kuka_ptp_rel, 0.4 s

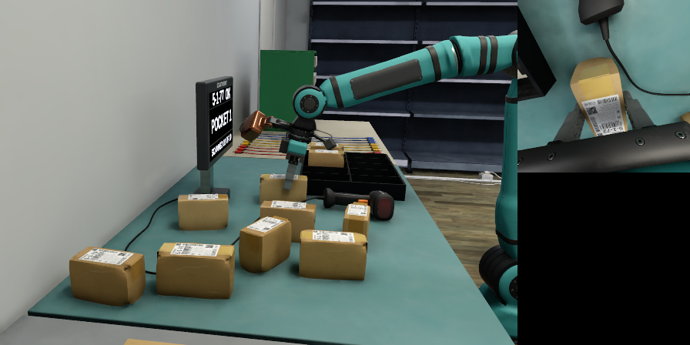R joints -24 0 108 -1 59 2, 636 258 881, 19 8 -98, -38 92 0, 56. Camera 143 1335 1219, 46 -85 -26, -88 -48 2

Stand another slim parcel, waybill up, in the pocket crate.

PTP_REL {A1 -0.01, A2 0.01, A3 0.07, A4 -0.04, A5 -0.06, A6 0.01}
GRIP(51.9)
